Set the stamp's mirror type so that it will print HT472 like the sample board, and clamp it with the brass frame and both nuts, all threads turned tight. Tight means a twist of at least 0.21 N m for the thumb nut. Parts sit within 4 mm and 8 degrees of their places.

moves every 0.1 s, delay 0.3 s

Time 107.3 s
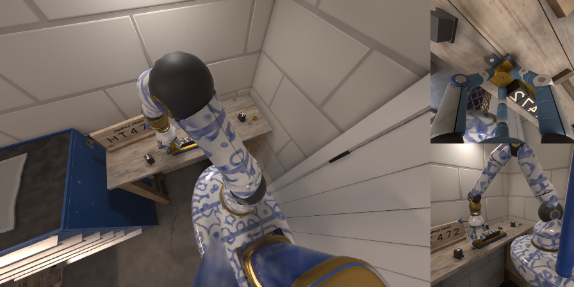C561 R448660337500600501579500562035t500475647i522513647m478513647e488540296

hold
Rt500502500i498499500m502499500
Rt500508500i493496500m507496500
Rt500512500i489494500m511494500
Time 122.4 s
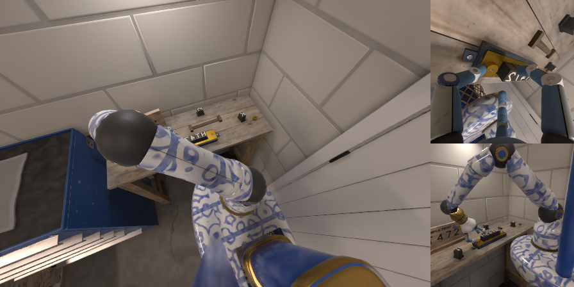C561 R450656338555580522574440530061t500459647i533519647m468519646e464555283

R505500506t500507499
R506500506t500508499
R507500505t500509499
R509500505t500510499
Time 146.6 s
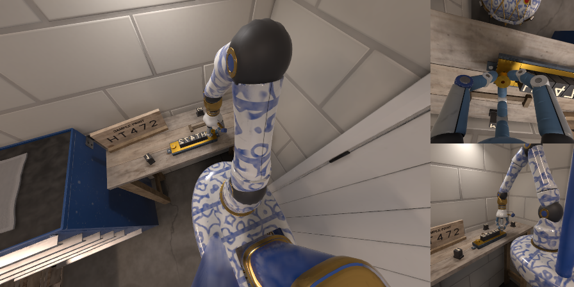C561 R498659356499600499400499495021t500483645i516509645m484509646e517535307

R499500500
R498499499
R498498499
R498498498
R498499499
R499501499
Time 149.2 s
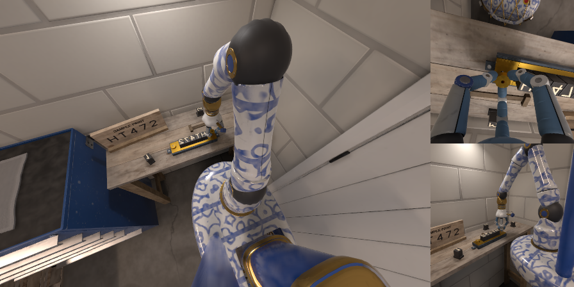C561 R497659356499600499400499494021t500482646i517509645m485509645e517535307

R500503500t501515492m521491488
Rt501515492
Rt501515492
Rt501515492
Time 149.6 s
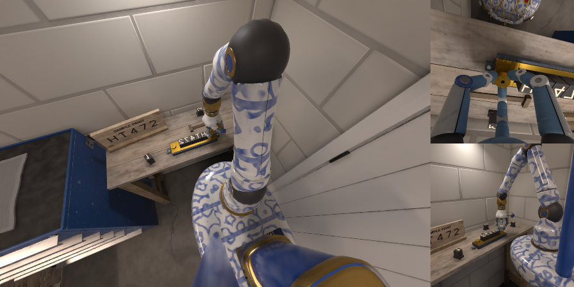C561 R497660356499600499400499494021t500482646i517509645m485509645e517535308

Rt501515492
Rt501515492
R500500500500493500500t501515492
R500500500500486500500t501515492
R500500500500482500500t501515492
R500499500500481500500t501515493m520491489
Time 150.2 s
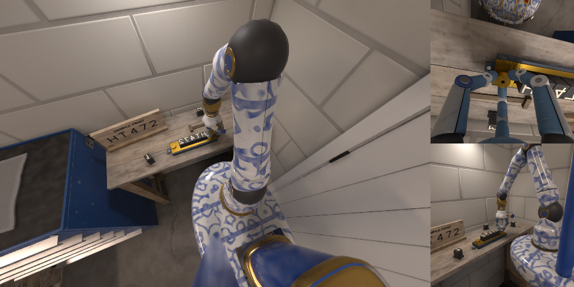C561 R497660356499600499400499494021t500482645i517509645m485509645e517535308

R500499500501481500500t501515493
R500499500501481501500t501515493
R500500500500481501500t501515492i476487484
R501500500500482500500t501515492
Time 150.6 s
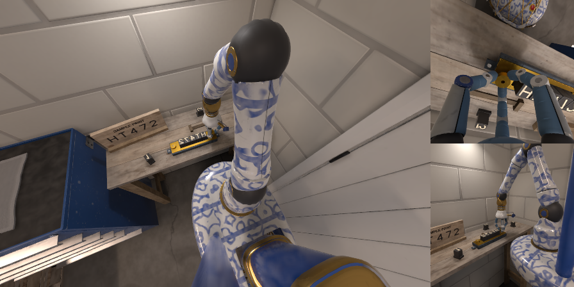C561 R497661356499600499403499475021t500482645i517509645m485509645e518535309

R500501500500488500500t501515492
R500502500t501515492i477487485
R500503500t501515492
R500504500t501515493
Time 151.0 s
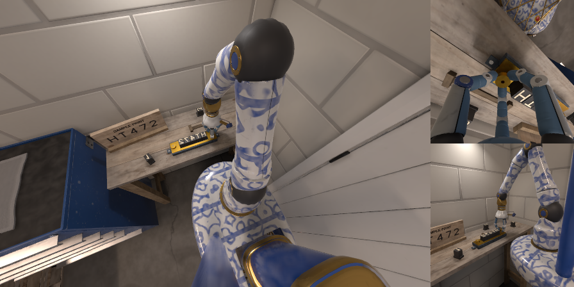C561 R497661356499600499416498446021t500482645i517509645m484509645e519535309

R500504500t501515493
R500504500t501515493i476486484m521491488
R500500500t501515493i477487485
Rt501515493
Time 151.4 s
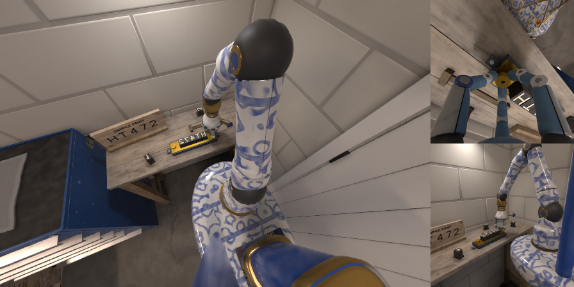C561 R497662356499600499418498443021t500483645i516509645m484509646e519536310

Rt501515492
Rt501515492
Rt501515493
Rt501515493
R500500500500502500500t501515493
R500500500500508500500t501515493
R500500500500515500500t501515492
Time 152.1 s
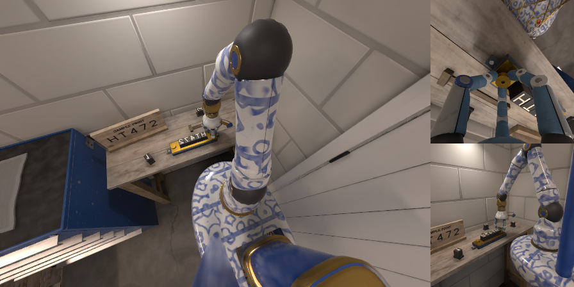C561 R497662356499600499418498443021t500483645i517509645m484509645e519536310

R500500500500519500500t501509496i483491491m513495494
R500500500500519500500t501509496
R500500500500519500500t501509496i480490489
R500500500500517500500t501510496
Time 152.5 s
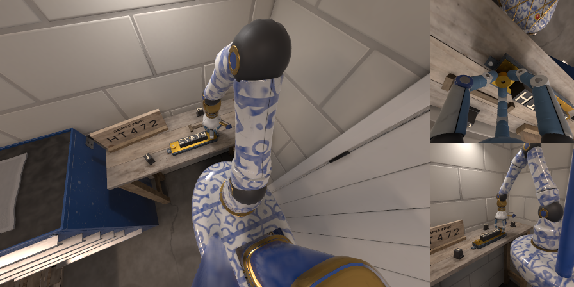C561 R497662356499600499410498456021t500483645i517509645m485510645e519536310

R500500500500511500500t501510496
Rt501511495i479490488m515493492
Rt501510495i480490488m513494493
Rt501510495
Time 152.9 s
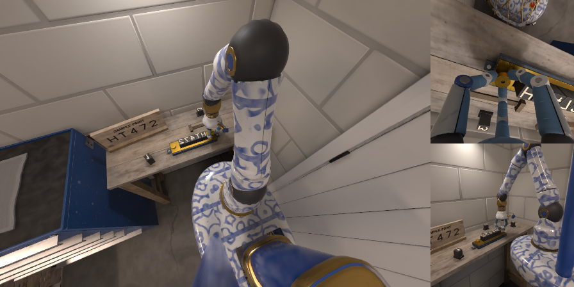C561 R497662356498600500402498480021t500482646i517509646m485510646e517536309

Rt501507497i486493493m510496496
R500499500500499500500t500502499i496498498m503499499
R500498500500497500500t500499500i501500500m499500500
R500498500500495500500t500499500i501501500m499501500
R500497500500494500500t500498500i501501500m499501500
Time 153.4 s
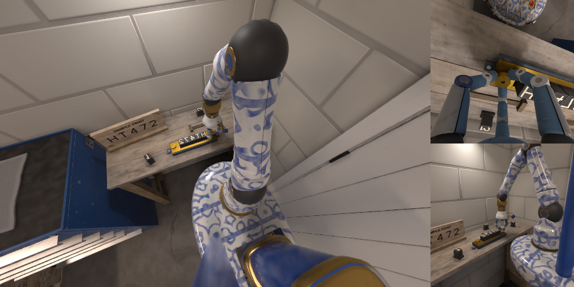C561 R497662356498600500402498481022t500482646i517509646m484510646e517536309

R500496500500492500500t500498500i501501500m499501500
R500495500500491501500t500494500i505503500m494503500
R501492501499490504500t500488500i510506500m490506500
R502490501497491508500t500485500i512507500m487507500
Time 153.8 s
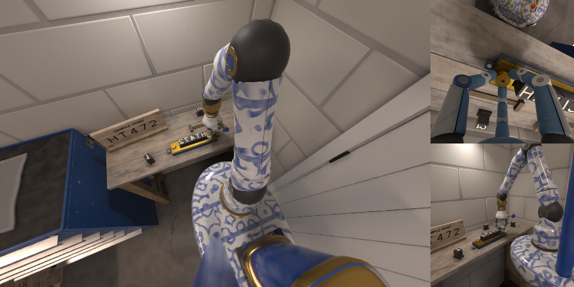C561 R497661356499600500403499474026t500480646i519511646m482511646e518535309

R503489502494494514500
R503489503492497520500
R504490504490500524500
R504492505490501526500
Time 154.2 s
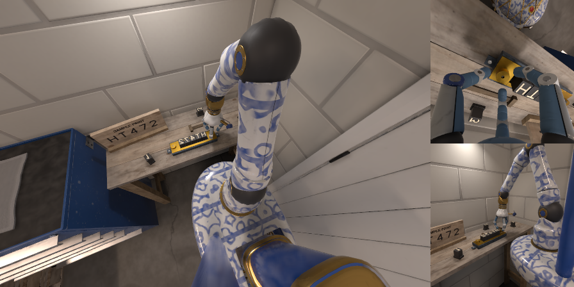C561 R497658356491600496408490462051t500466646i529516646m472517646e521535308

R502494506490501524500
R500497507492501520500
R496503507494501513500
R494507506497501507500
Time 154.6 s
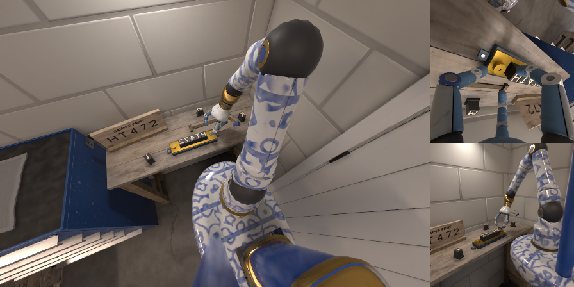C561 R498653358459590483418455465058t500463646i532518646m468518646e532537312

R494507504
R496505503
R498502502500500500500
hold
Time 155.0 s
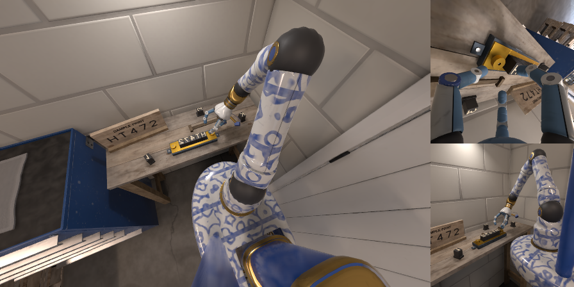C561 R496655360444580478426440469058t500463646i532518646m468518646e539543321

hold
hold
hold
R481500496499501500500
R466500491
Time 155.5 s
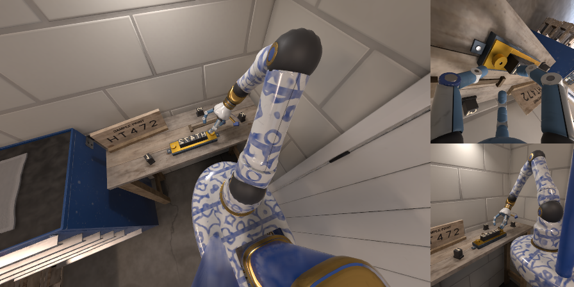C561 R495655361444580478426440469058t500463646i532518646m468518646e539544323

R477500488
R501500489
R515499495
R517500500
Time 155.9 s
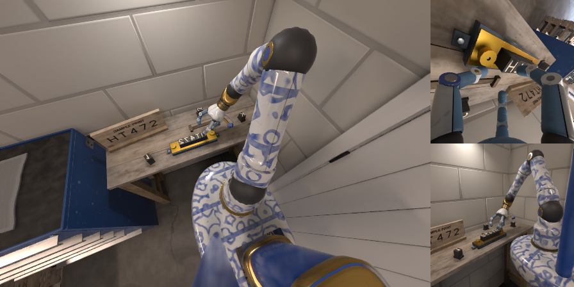C561 R488656359444580477426440471058t500463646i532518646m468518646e537543323

R519500496t500497501
R519499489t500495501
R511500480t500495501
R501500479t500499501
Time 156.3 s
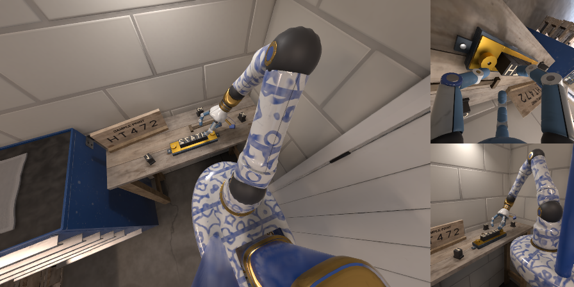C561 R491656357444580478426440470056t500466645i532518646m468518646e538543321

R491500484t500502500
R486500488t500504500
R488501487t500506500
R495501487t500508499
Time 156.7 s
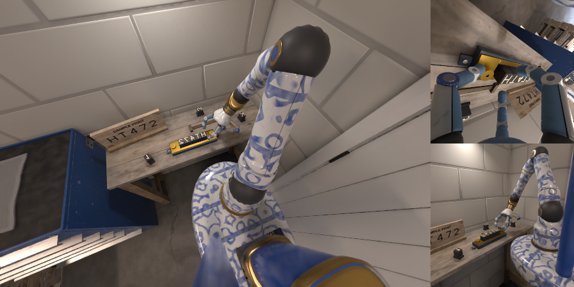C561 R494655351444580478426440470062t500457647i532518646m468518646e539541317

R513500501t500506499
R527500519t500501499
R515500533t500499500
R493500537
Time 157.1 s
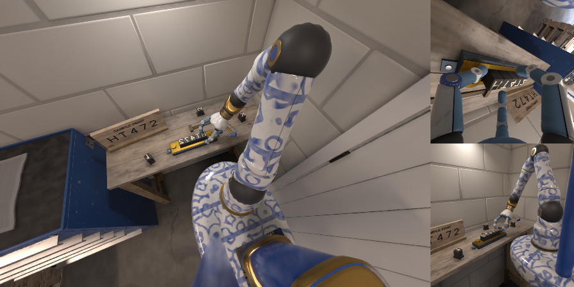C561 R492656346444580478426440471058t500463647i532518646m468518646e538539315

R471500522
R463500503
R479499491
R501499489
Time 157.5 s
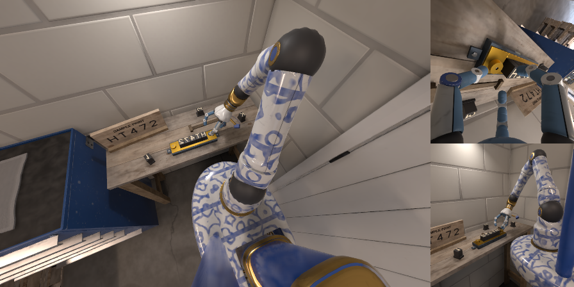C561 R494656359444580477426439471058t500463646i532518646m468518646e540543321

R514500494
R516500499
R519500495t500497500
R518499488t500495500
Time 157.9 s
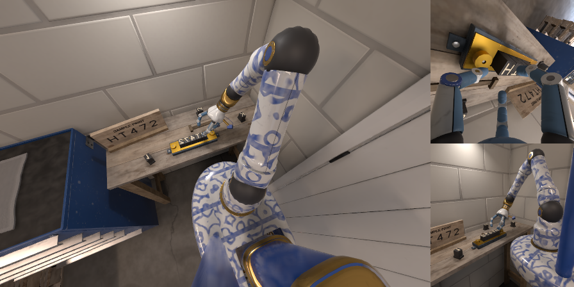C561 R488656357444580478426440470057t500464646i532518646m468518646e537543321

R510500480t500496500
R500500481t500500501
R491500485
R487500488t500504500
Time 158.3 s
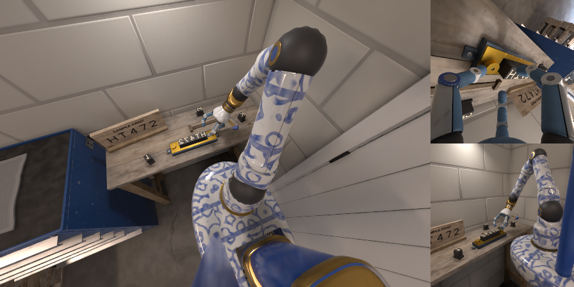C561 R494656355444580478426440470060t500460646i532518646m468518646e539542320

R488501486t500507499
R494502486t500509499
R512501500t500507499
R526499518t500501500
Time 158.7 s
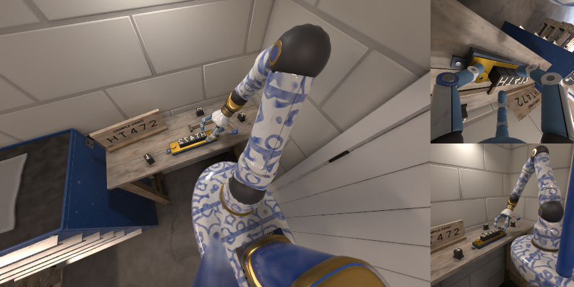C561 R492655349444580478425440471063t500456647i532518646m468518646e538540317

R515500533
R493500537t500498500e496513522
R472500522
R463500503
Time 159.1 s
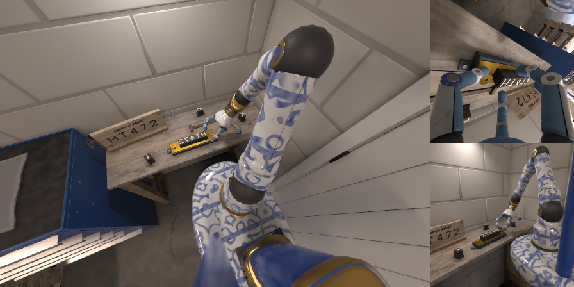C561 R497656352444580478426440471058t500464646i532518646m468518646e540540317

R479500491
R501499489
R514499494
R517500499
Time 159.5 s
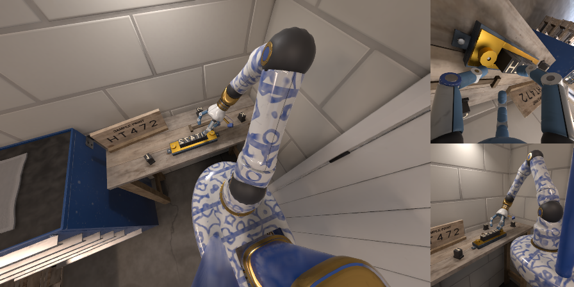C561 R487656359444580477426440470059t500463646i532518646m468518646e537544323

R518500495
R517499488t500496501
R510500481
R500500481
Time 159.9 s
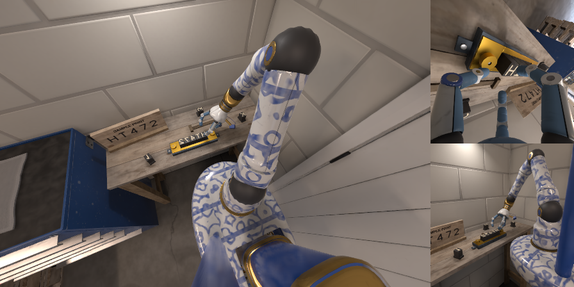C561 R491656357444580478426440469057t500465646i532518646m468518646e538543321

R491500485t500503500
R486500487t500505499
R488501486t500508499
R494502486t500510499
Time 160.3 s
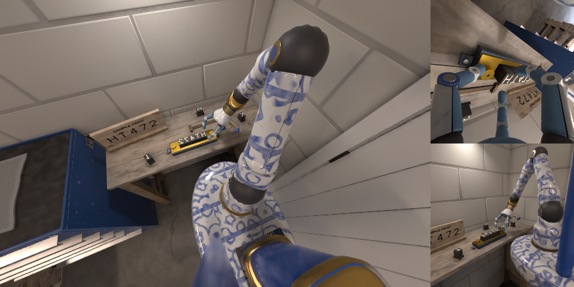C561 R494656352444580478426440470062t500457647i532518646m468518646e538541318

R513501500t500507499
R527499518t500501500
R515499533t500498500
R493500537
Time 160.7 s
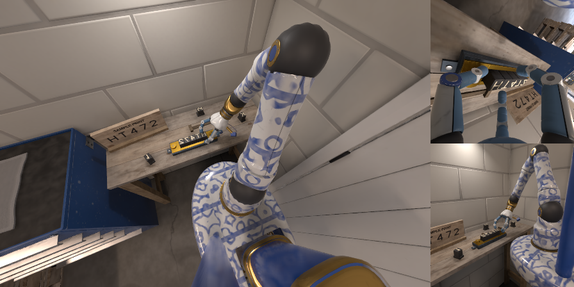C561 R492656346444580478426440471057t500464646i532518646m468518646e537539315

R471501522
R463500503
R478499490
R501500488
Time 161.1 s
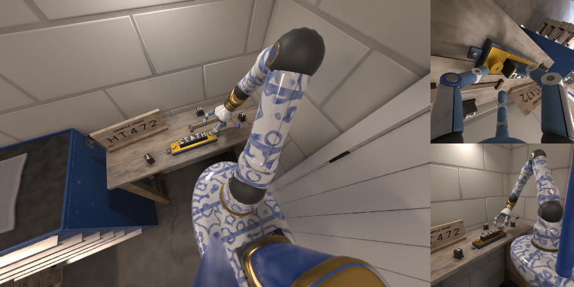C561 R494656359444580477426439471058t500463646i532518646m468518646e540543321

R514500494
R517500499
R519499495t500496501
R518499488t500494501
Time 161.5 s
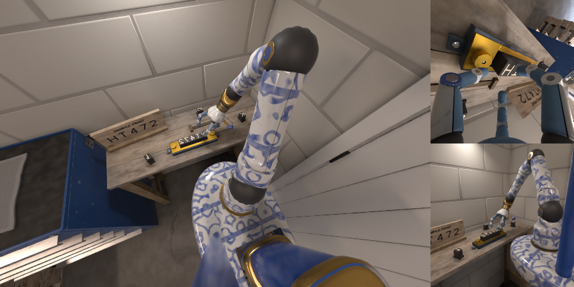C561 R488656357444580478426440470057t500465646i532518646m468518646e537543321

R510500480t500495501
R500500481
R492500485t500502500
R487501488t500505500
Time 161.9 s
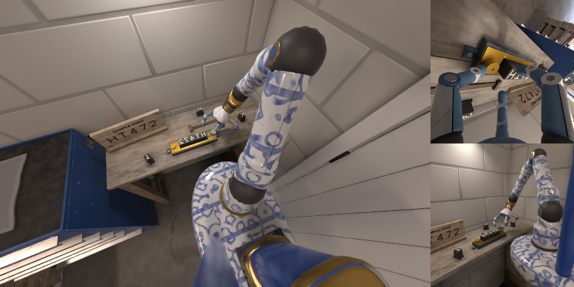C561 R494656355444580478426440470061t500459647i532518646m468518646e539542320

R488501486t500507499
R494501486t500509499
R512500500t500507499
R526499518t500501500
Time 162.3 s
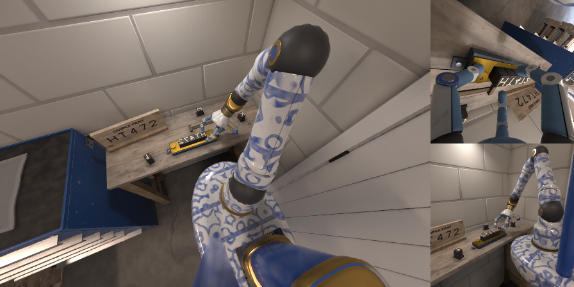C561 R493656350444580478425440471063t500456647i532518646m468518646e538540317

R515499533
R496499538t500498500
R491499526
R496499510
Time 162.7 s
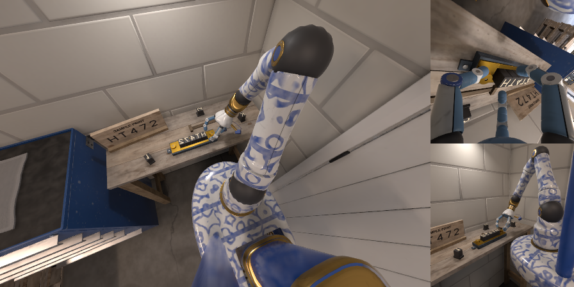C561 R497656352444580478426440471058t500464646i532518646m468518646e540540317

hold
hold
hold
hold
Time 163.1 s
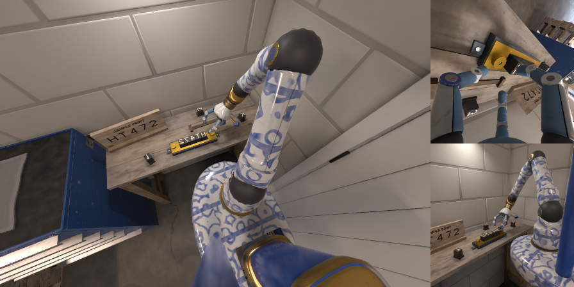C561 R495655361444580477426440471059t500463646i532518646m468518646e540544323

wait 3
R481500497
R466501494
R478501490
R501500488
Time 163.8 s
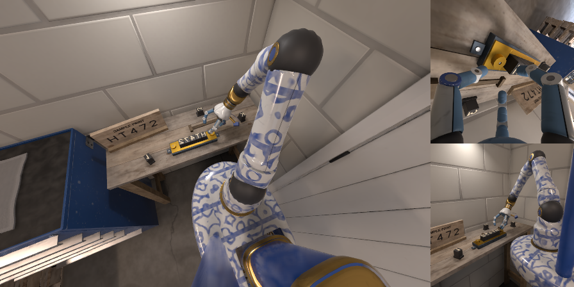C561 R495655361444580477426440471059t500463646i532518646m468518646e540544322

R514499493500500500500
R516500498
R517500495
R517499489t500495501
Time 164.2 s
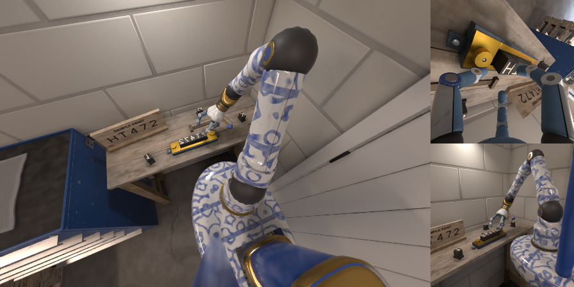C561 R488656357444580478426440470058t500463646i532518646m468518646e537543322

R511500480
R501500480
R492500485
R487501488t500505500
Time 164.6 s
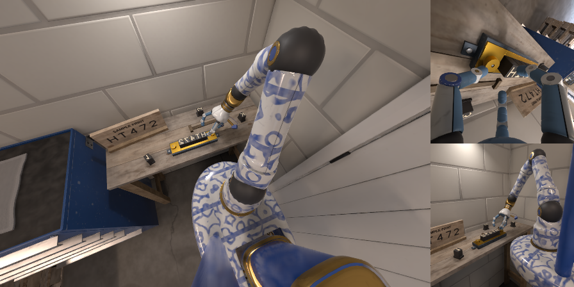C561 R494656356444580478426440469060t500461646i532518646m468518646e539542319

R489501486t500507500
R495501486t500509499
R512500501t500506499
R525500519t500501499
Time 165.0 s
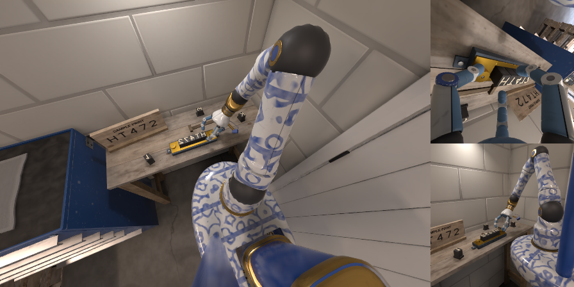C561 R492656350445580478425440471063t500456647i532518646m468518646e538540317

R514500533t500498500
R493500536
R472500523
R464500504e484501506
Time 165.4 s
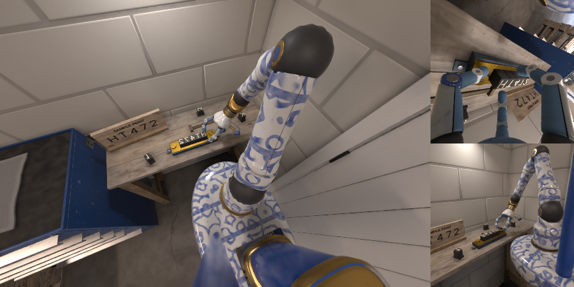C561 R495656349444580478426440470057t500465646i532518646m468518646e540540317

R479500491
R501499488
R514499494
R516500499
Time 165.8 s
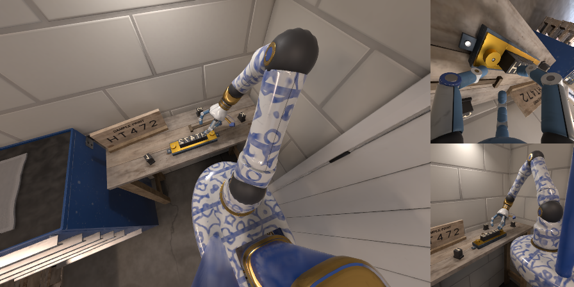C561 R490656360444580477426440471059t500463646i532518646m468518646e537544323

R517500495
R516499488t500496501
R509500481
R500500481
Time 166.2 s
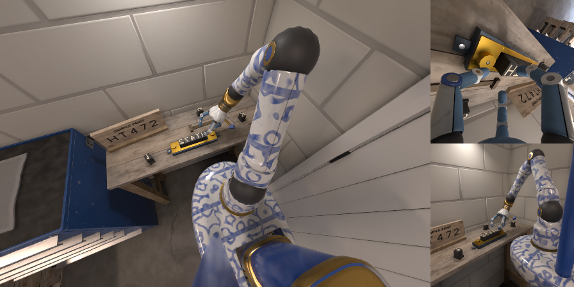C561 R490656357444580478426440470057t500465646i532518646m468518646e538543321

R492500485t500504500
R487501487
R488501485t500508499
R495501486t500510499
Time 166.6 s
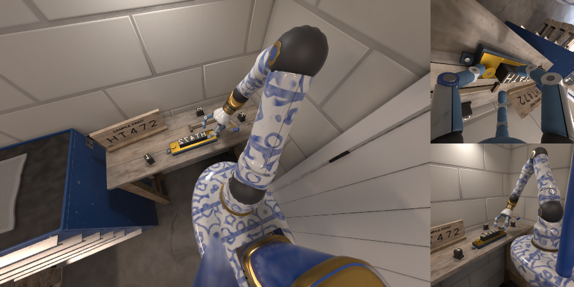C561 R494656353444580478426440470062t500458647i532518646m468518646e538541318

R513500501t500508499
R526500519t500501500
R514500533t500498500
R492500536
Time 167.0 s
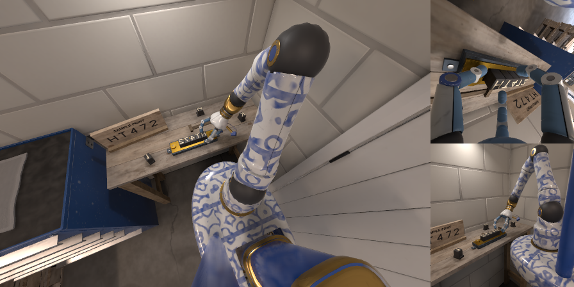C561 R491656347445580478425440471059t500461647i532518646m468518646e537539315

R472500522t500498500
R464500504
R479500491
R501500488
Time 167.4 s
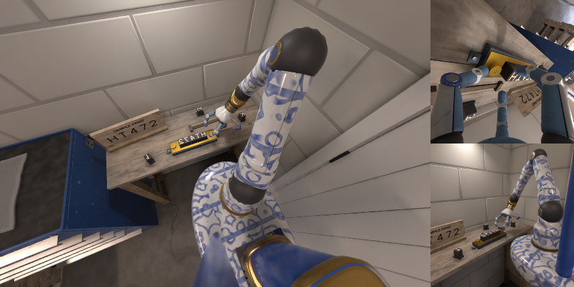C561 R496656358444580477426440471058t500463647i532518646m468518646e540543321

R514499493
R516499498
R517500495
R516499488
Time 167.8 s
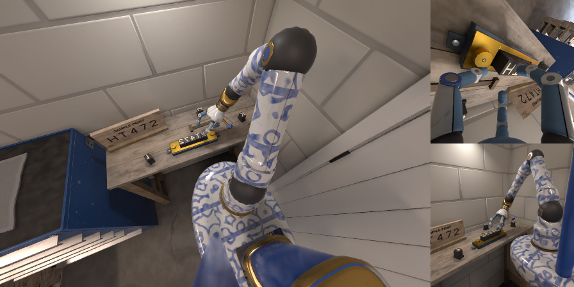C561 R488656357444580477426440470058t500463646i532518646m468518646e537543322

R509500482t500498500
R500500481t500501500
R492500485t500503500
R487500487t500506500
